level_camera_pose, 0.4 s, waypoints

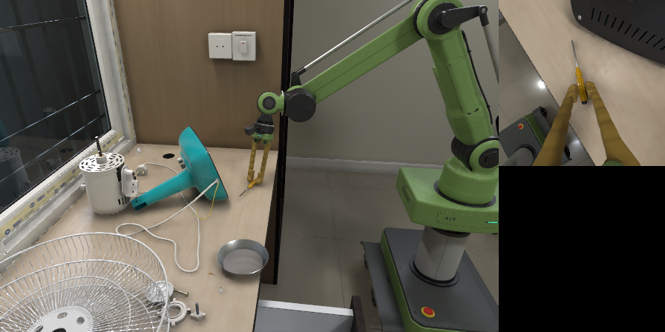R 18 586 1036, -17 94 -30, -87 0 49, 15. Camera 606, 0 46 89, 100 0 0
R504647509483594470413500549015

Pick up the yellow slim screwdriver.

R505646509483594470413500549000
